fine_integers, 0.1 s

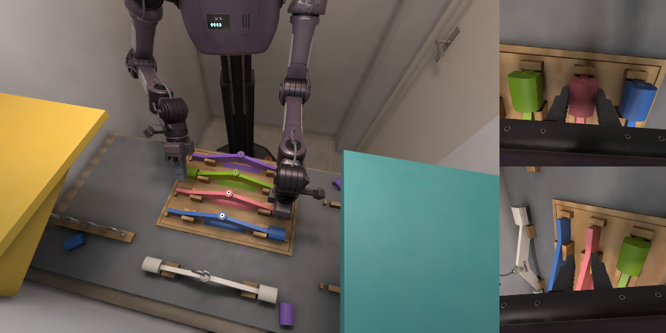R 465 -170 967, 58 0 -82, -81 6 -58, 22. L 567 143 912, 0 0 -100, 97 -23 0, 35. Base. Camera 836 42 1595, -54 1 -84, 2 100 -1
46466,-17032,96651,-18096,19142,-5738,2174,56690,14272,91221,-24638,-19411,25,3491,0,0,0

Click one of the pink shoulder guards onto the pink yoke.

46512,-17049,96607,-18089,19140,-5725,2174,56627,14148,91426,-24628,-19414,51,0,-11,5,0
